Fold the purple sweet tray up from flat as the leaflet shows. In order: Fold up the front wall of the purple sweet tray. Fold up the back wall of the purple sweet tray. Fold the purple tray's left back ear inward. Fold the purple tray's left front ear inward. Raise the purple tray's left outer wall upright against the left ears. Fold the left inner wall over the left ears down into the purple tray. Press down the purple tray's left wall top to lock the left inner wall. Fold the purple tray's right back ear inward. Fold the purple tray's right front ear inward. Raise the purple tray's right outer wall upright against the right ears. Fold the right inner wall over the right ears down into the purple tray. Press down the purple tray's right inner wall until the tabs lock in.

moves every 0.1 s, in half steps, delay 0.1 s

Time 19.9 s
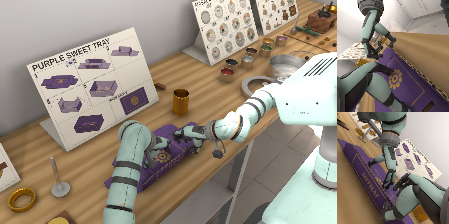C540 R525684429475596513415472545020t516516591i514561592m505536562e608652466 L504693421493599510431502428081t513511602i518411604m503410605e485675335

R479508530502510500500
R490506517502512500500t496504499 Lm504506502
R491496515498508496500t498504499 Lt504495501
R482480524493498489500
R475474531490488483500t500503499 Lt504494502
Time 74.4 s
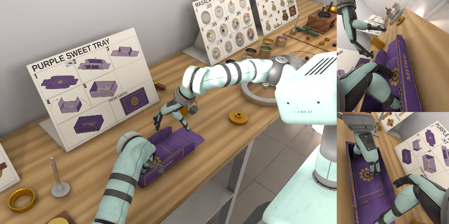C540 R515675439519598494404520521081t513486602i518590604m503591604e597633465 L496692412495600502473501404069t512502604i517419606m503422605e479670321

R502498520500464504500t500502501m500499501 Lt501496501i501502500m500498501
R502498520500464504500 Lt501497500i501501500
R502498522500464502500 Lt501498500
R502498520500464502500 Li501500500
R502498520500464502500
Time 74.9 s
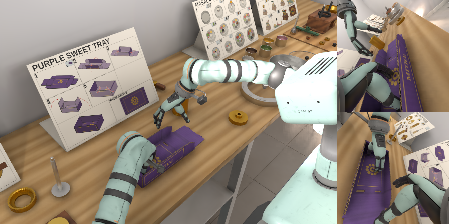C540 R516674445517599500402517487081t513490603i518589604m503590605e601637466 L496692412495600502473501404069t512503604i517420605m503423605e479670321

R502498520500464502500 L500522498m500497500
R502496520500464502500 Lt501498501
R502498520500462502500 Lm500497501
R500498518500462502500
R500498516500464502500
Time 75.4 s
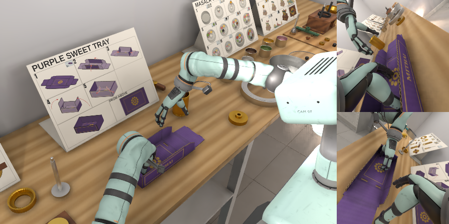C540 R516674450514599505413515453081t513490603i518589604m503590605e601641466 L496692412495600502473500404069t512502604i517420605m503423605e478670322

R502498516502464502500 Lt501499500
R500506522502468502500
R499520546500480502500
R498536562500492500500
R501558544
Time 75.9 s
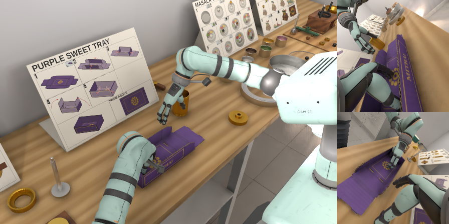C540 R516677459510599509428513432081t513490603i518589604m503590605e598643464 L496692412495600502473500404069t512503604i517420605m503422605e479670322

R507564513
R523540488
R535514470
R532502458500500500500
R521498452
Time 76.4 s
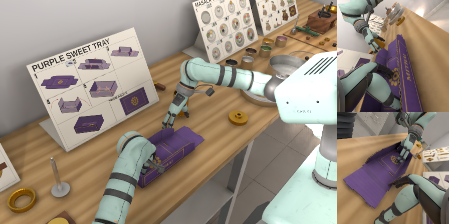C540 R522687459510599510428514432081t513490603i517589604m503590605e603650465 L496692412495600502473501404069t512503604i517420605m503423605e478670321

R507498451
R493498452i501501500
R478498458
R466498467
R460500478
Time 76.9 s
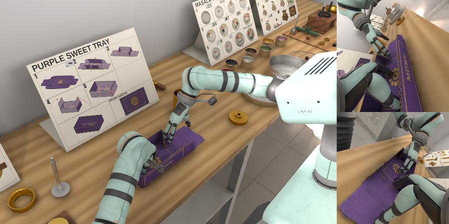C540 R521687446510599510428514432081t513490603i518589604m503589606e604651465 L497692412495600502473501404069t512503604i517420605m503423605e479670321

R461500488m500502499
R471498495
R486498501
R508500503
R529496507
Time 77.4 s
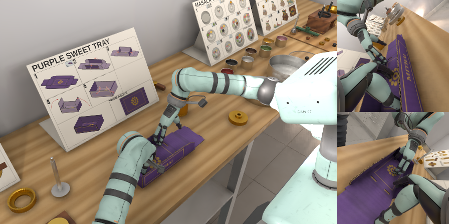C540 R514687444510599509428514431081t513490603i518589604m504590605e595651462 L496692412495600502473501404069t512503604i517420605m503423605e479670322

R542488522
R551476529
R558462514
R564456493
R568462473m500499500
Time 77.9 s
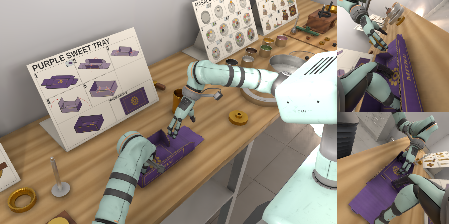C540 R527681447509599510428513432081t513490603i518589604m503590605e607648467 L496692412495600502473501404069t512503604i517420605m503423605e479670321

R570478457
R569498451
R558518456
R532544475
R504556498
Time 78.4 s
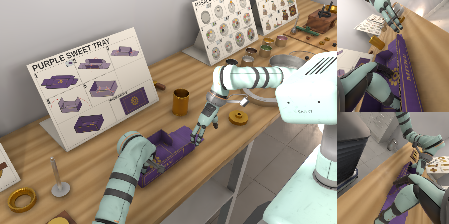C540 R544680436509599510428514432081t513490603i518589604m504590605e623644469 L497692412495600502473501404069t512503604i517420605m503423605e479670321

R484538520
R471514531e479520496
R463502530
R454500523
R446498506
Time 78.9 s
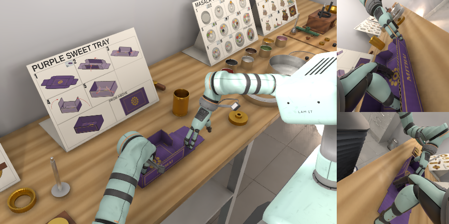C540 R538688442510599509429513431081t513490603i518589604m504589605e620651468 L497692412495600502473501404069t512503604i517420605m503423605e478670322

R444498488
R455498472m499501501
R468498463
R480498462m499502500
R490498465m500500499
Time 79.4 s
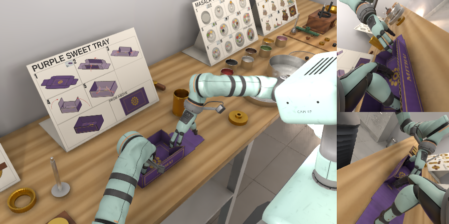C540 R526687436510599509428514432081t513490603i518588605m503590606e607652466 L496692412495600502473501404069t512503604i517420605m503423605e478670322

R497498474
Ri500502499
R499500508
R503498526
R514494543
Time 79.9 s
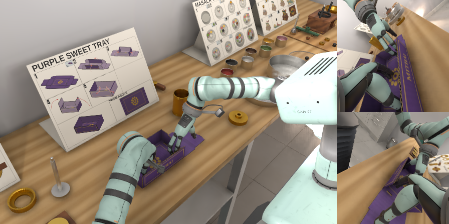C540 R526687433510599509428514432081t513490603i517587605m503590605e605652466 L496692412495600502473501404069t512503604i517420605m503423605e478670322

R527490549i501504499
R540482552i500503499
R543478546
R525486526
hold
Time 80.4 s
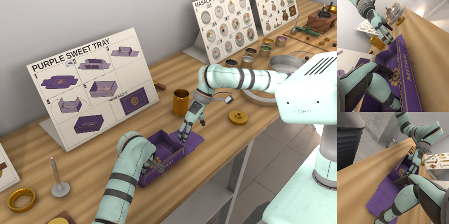C540 R535683446509599509428513432081t513490603i518590604m503590605e615649468 L497692412495600502473501404069t512503604i517420605m503423605e478670321

hold
hold
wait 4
Rt501500500
Rt520512502i501506497m500504500
Rt544537495i502514493m500516497
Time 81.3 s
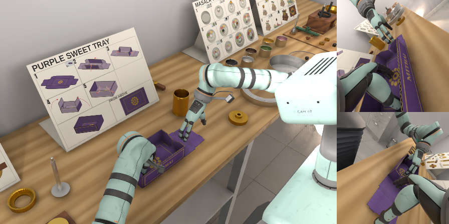C540 R535683446510599509428514432081t513490603i517590604m503590605e616648468 L496692412495600502473501404069t512503604i517420605m503423605e478670321

Rt549562479i504525483m500527490
Rt525576464i504523482m500528487
Rt493566463i503515487m501523485
Rt480540477m501511492
Rt487514493i500503497m500506494
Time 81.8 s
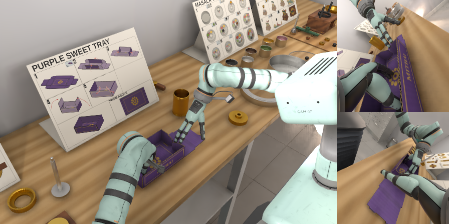C540 R535683446510599509428514432037t565569572i522617586m503622592e616648468 L496692412495600502473501404069t512503604i517420605m503423605e478670321

R500500500t494500503i497491508m499493506
Rt495486509i492466521m499456518
Rt488475510i492438523m500420500
Rt478465504i495430516m503422472
Rt475467495i496440509m504453458
